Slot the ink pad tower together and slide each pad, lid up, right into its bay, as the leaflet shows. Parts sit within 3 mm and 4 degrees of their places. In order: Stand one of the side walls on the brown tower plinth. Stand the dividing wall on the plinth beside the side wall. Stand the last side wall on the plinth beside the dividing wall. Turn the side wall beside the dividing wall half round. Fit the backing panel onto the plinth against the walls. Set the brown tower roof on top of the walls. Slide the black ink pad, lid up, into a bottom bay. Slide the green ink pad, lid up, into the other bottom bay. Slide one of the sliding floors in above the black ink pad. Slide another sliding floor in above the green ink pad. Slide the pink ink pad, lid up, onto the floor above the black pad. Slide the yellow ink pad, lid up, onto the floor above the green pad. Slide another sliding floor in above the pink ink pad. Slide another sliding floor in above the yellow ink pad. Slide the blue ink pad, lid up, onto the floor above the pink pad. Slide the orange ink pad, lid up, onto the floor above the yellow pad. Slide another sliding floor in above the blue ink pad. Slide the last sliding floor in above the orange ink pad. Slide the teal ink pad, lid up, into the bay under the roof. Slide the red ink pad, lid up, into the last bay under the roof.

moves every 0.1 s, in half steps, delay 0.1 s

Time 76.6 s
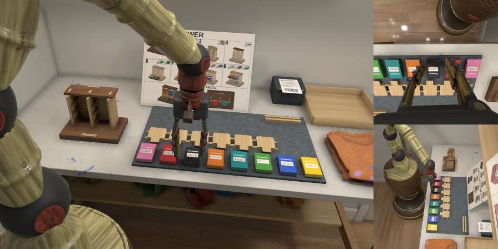C535 R504650426499600500400499509058e447515366

R505512494
R501504498498500499500
hold
hold
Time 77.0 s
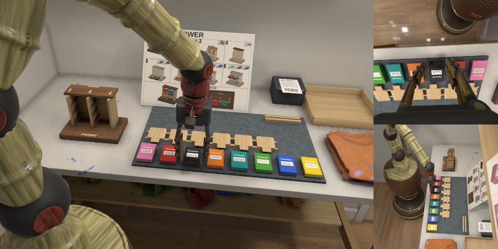C535 R505651425500600500401500510058e448515367

hold
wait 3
R497498500
hold
hold
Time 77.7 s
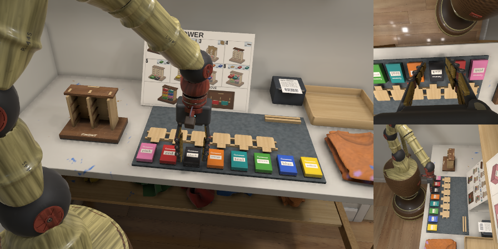C535 R505652425500600500400500510058e448515367

hold
R498504496
R498514496
R498524496
R500526500
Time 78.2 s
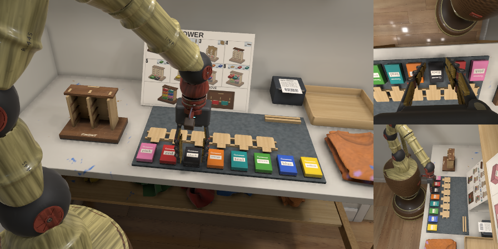C535 R504653425500600499400500510058e449516368

R498524499
R498516499503500500481
R500508497
R500502497
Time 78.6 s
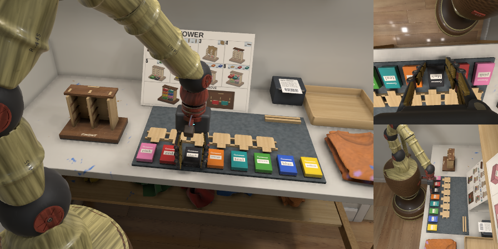C535 R504658425500600500400500510058e451517370

hold
hold
hold
hold
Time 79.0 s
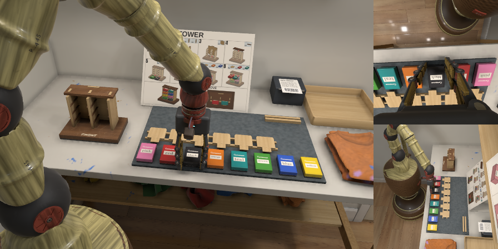C535 R504659425500600500401500510050e451517370

hold
hold
R498484499
R498470499
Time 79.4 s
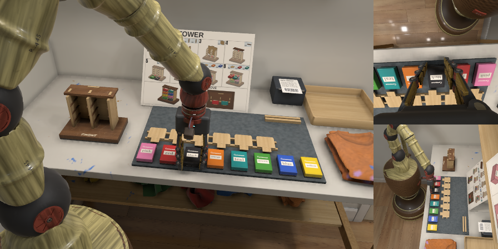C535 R504659425500600501401500510048e451517370

R490458499
R479458500
R452472506
R424490510
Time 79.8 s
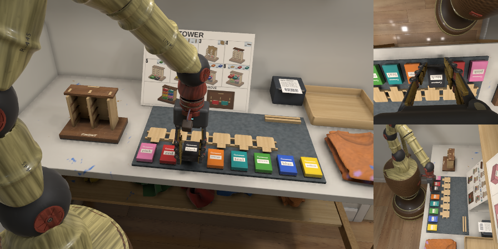C535 R503652425500600501400500510048e447515366

R402498515
R389500517
R383500517
R383500517
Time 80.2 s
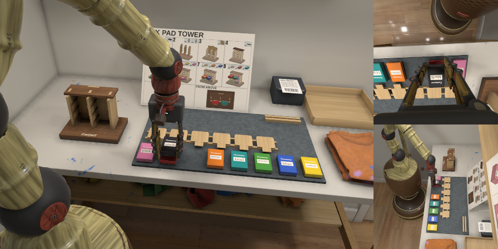C535 R481652429501600500401501510048e437513361

R383500517
R383502517
R385500519
R386500517
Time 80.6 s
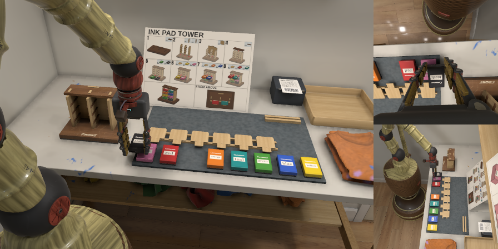C535 R460652432502600500401502510048e433513358

R389500517
R398500516
R417502525
R436504534
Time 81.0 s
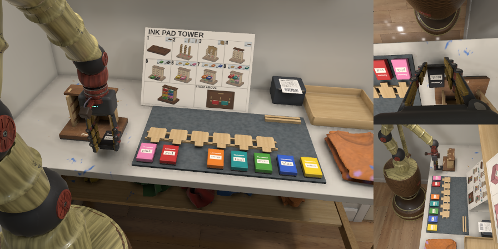C535 R437653435502600500401502510048e430513358

R458506538
R475506534
R490504523
R495500512
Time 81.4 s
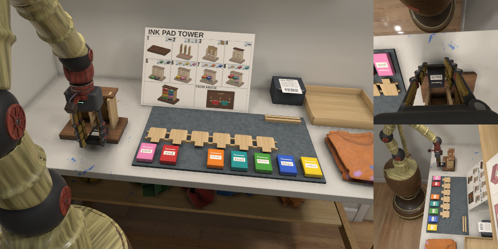C535 R427654443501600500401501510048e429514366

hold
hold
hold
hold
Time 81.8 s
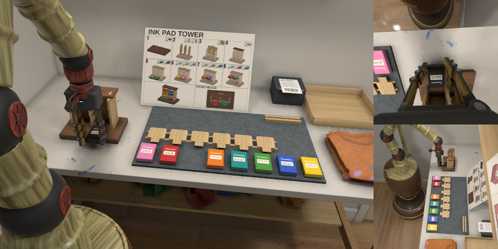C535 R426655444500600500401500510048e429514367

hold
hold
R503496497
hold
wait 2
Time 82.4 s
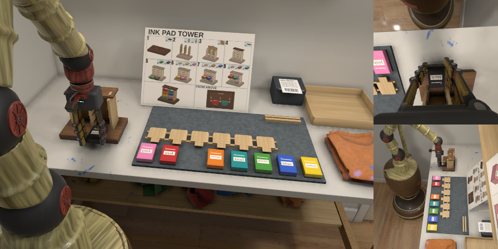C535 R427655444500600500401500510048e429514367

R502500510
R504500525
R507500541
R507498549
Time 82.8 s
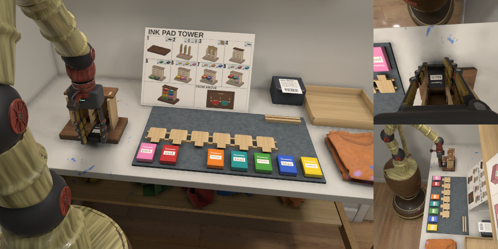C535 R427655448500600500400500510048e429515370

R506498548
R504500538503500500500
R504500522
R502498510503500500510
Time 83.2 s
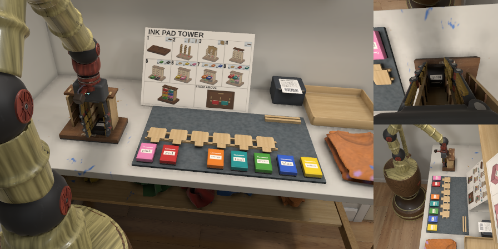C535 R428656458500600500400500510048e429517379

R502496504500500500506
R502496501500500500500
hold
hold
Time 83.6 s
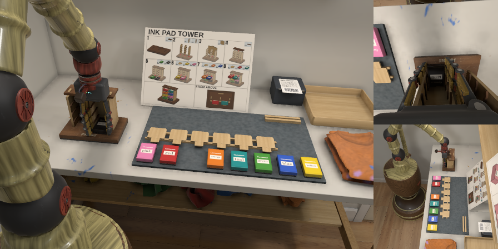C535 R428656459500600500400500510054e429517380

hold
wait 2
R499498486
R498498475
R499496465
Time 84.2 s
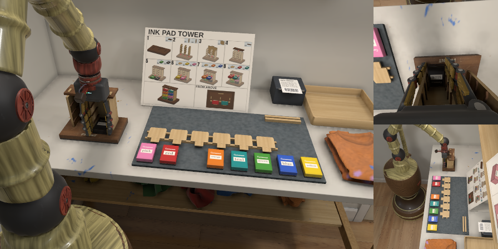C535 R428656458500600500400500510054e429517379

R505496461
R522496469
R538498481
R538498493
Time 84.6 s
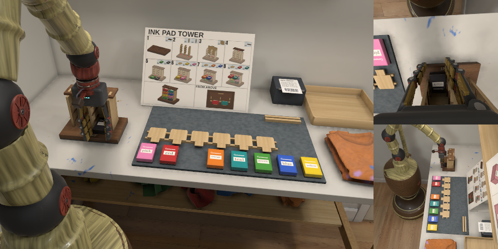C535 R430656451500600501400500510054e430515373

R527498500
R513496506498500499500
R505496510
R502496513
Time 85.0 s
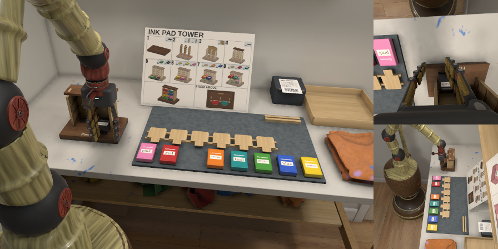C535 R435656452500600500400500510054e431516375

R504498511
R502496507
hold
R500496497
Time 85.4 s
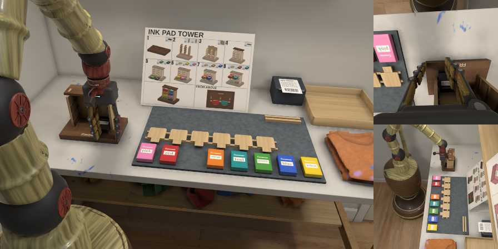C535 R436656454500600500400500510054e431516376

hold
hold
hold
R499492486
R503488473500500500503
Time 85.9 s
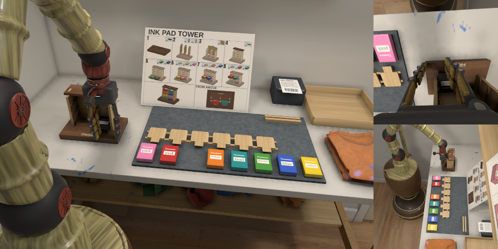C535 R436656454500600500400500510054e431516376

R516484461
R537484458
R567488463
R596490470
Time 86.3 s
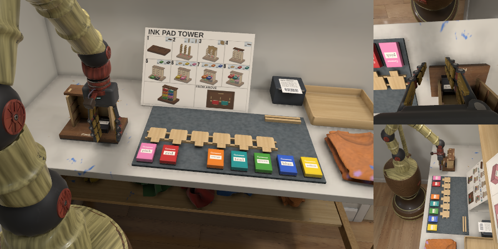C535 R439654447500600500400500510056e432514369

R610494472
R613494472
R613494472
R613492472
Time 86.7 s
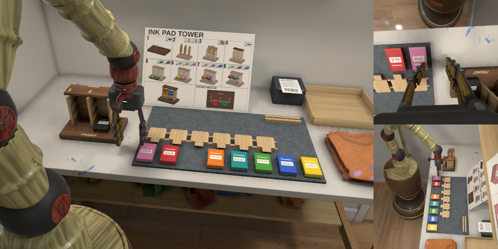C535 R463652441499600500400499510057e437514367

R613494472
R614494473
R616494471
R616492471
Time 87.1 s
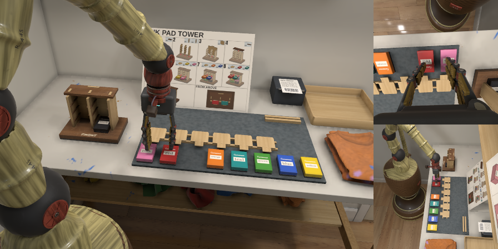C535 R483652437499600500400499510057e442514368

R614492473
R614492473
R613494472
R613494472
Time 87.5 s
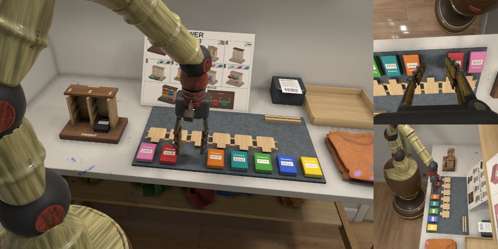C535 R507651431499600501400499510057e451516371

R613494472
R614492473
R614492473
R612494473
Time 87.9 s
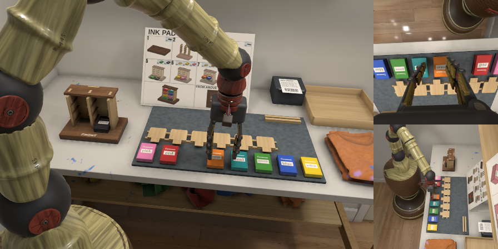C535 R533650425499600501400499510057e466520374

R605494475
R596494478
R571500483
R546506490
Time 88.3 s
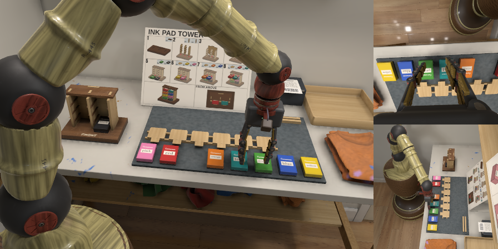C535 R552649421499600501400499510057e476524375

R521508494
R507504498
R498502499
hold
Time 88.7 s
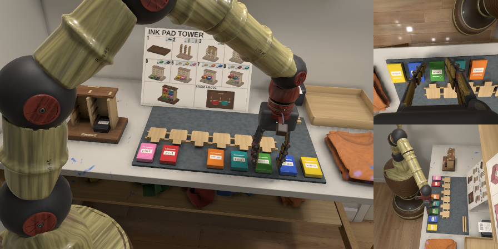C535 R559651420499600500400499510057e480527376

hold
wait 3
R494496500
hold
hold
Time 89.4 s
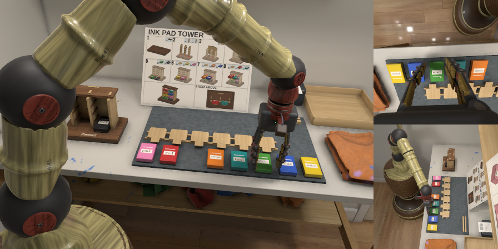C535 R558651420500600500400500510057e480527376

R497496500
hold
R497498500
R498506499
R497514500
R497522500
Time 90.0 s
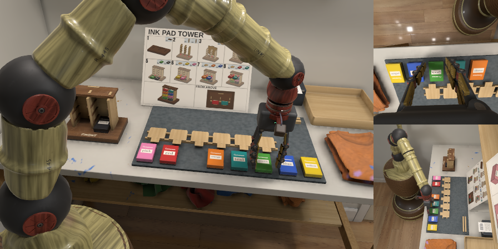C535 R558652420500600500400500510057e480527376

R497526500
R498524499
R498516499500498500481
R497508497
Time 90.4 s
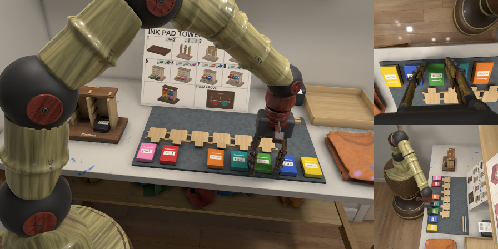C535 R558658420500600500400500510057e482529377

R496502499500500500500
R497500500
hold
hold
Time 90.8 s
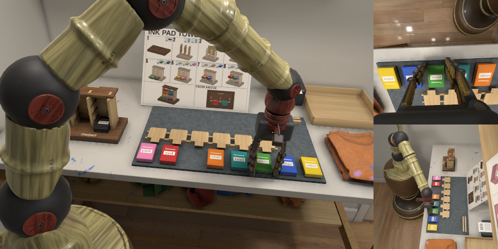C535 R558659420499600500400499509053e483530378

hold
hold
hold
R498484499
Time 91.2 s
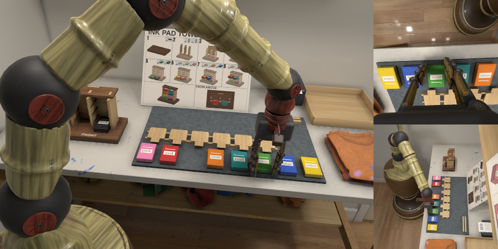C535 R558659420499600500400499509048e483530378

R496472499
R489460501
R476458503
R452468506
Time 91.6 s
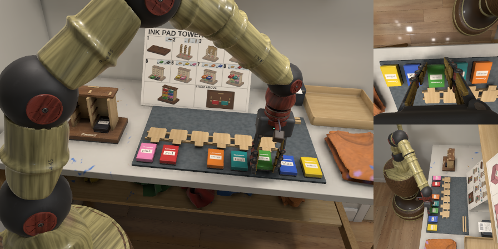C535 R557655420499600500400499509048e481528377

R423484509
R402494512
R392496514
R386498514
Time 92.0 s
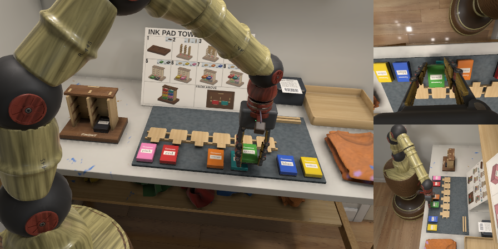C535 R544652422500600500400500509048e471522375

R386498514
R387498513
R387496513
R386496514
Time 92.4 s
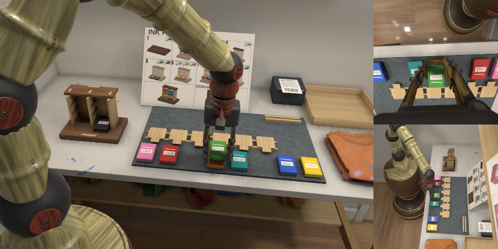C535 R518652425501600500400501509048e454517370

R386498514
R387500513
R387498513
R387498513
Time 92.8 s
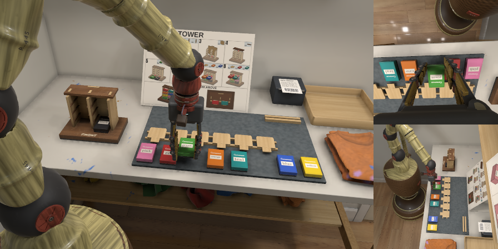C535 R497652428501600499400501509048e445515367

R387498513
R387498513
R389498514
R389498514
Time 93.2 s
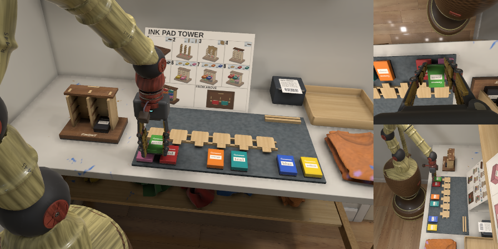C535 R471652431501600499400501509048e435513360

R389498514
R387498513
R387498513
R389498514
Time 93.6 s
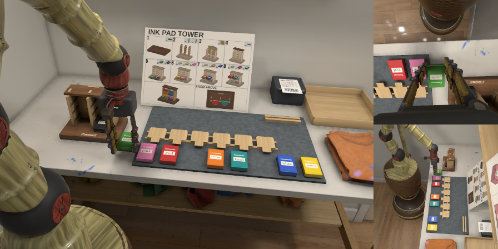C535 R448652434502600499400502509048e431512358

R389498514
R389498514
R389498517
R402500526
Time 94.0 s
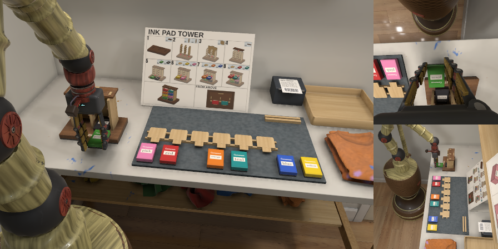C535 R428652436502600499400502509048e429512359

R422504538
R450506539
R472506532
R487502521
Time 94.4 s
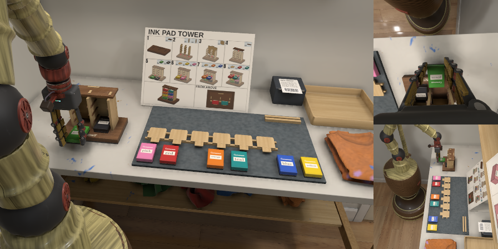C535 R411654443501600499400501509048e426514367

R495498512
hold
hold
hold
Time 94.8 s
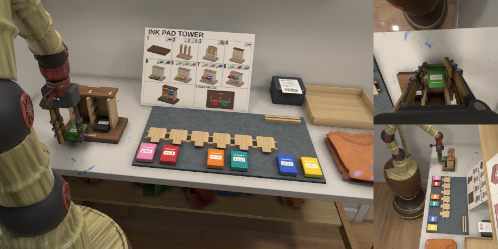C535 R409654446500600499400500509048e425514370

hold
R501498498
R503498497
hold
R503496497
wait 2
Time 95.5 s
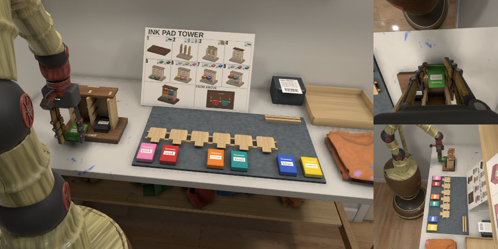C535 R410654446500600499400500509048e425514370

R502500510
R504504525
R506504542
R506500551
R506498548
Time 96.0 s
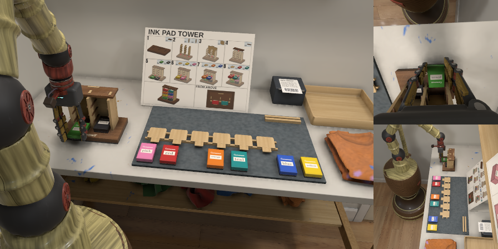C535 R410656451500600499400500509048e425516375

R505498539
R504498525
R502498513501500498510
R502498504500500500506
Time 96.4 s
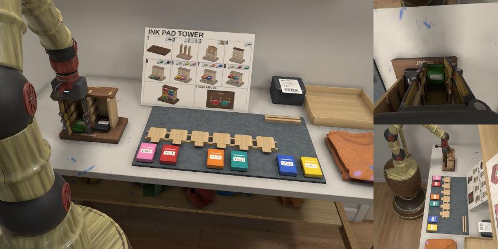C535 R411656460500600499400500509048e424517382

hold
hold
hold
R500496497
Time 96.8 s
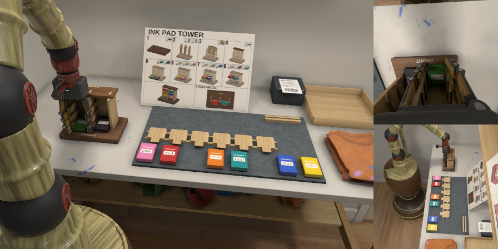C535 R411656461500600499400500509057e424518383

hold
hold
hold
R501496487
R498498475
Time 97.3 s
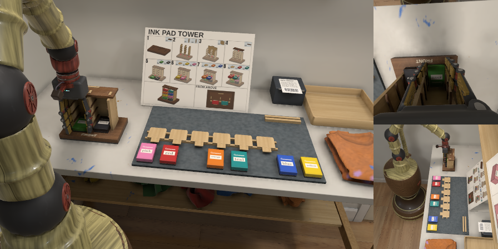C535 R411656461500600499400500509054e424518383

R499496465
R503496460
R522496469
R538498481
